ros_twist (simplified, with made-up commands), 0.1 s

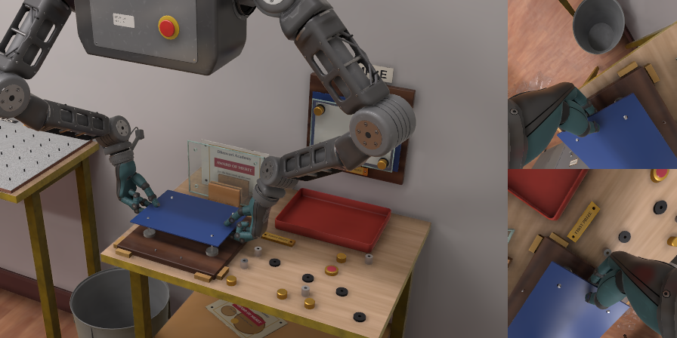R 90 -105 66, -5 89 -45, -11 -45 -88, 1, tips 14 38 124, 23 52 125, 6 54 125, -10 43 55. L 91 120 68, -10 -89 -44, 16 -45 88, 0, tips 15 -40 125, 25 -54 126, 5 -56 127, -11 -43 56. Base. Camera -1231 -764 1025, 80 36 -47, 42 -91 1

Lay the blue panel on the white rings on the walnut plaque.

right_twist: {linear: {x: 0.000, y: 0.000, z: 0.000}, angular: {x: 0.00, y: 0.00, z: 0.00}}
right_gripper: {position: 0.000}
right_thumb: {thumb_x: 0.000, thumb_y: 0.000, thumb_z: 0.000}
right_index: {index_x: 0.000, index_y: 0.000, index_z: 0.000}
right_middle: {middle_x: 0.000, middle_y: 0.000, middle_z: 0.000}
right_ring: {ring_x: 0.000, ring_y: 0.000, ring_z: 0.000}
left_twist: {linear: {x: 0.000, y: 0.000, z: 0.000}, angular: {x: 0.00, y: 0.00, z: 0.00}}
left_gripper: {position: 0.000}
left_thumb: {thumb_x: 0.000, thumb_y: 0.000, thumb_z: 0.000}
left_index: {index_x: 0.000, index_y: 0.000, index_z: 0.000}
left_middle: {middle_x: -0.001, middle_y: 0.010, middle_z: -0.013}
left_ring: {ring_x: 0.000, ring_y: 0.000, ring_z: 0.000}
cmd_vel: {linear: {x: 0.000, y: 0.000}, angular: {z: 0.00}}
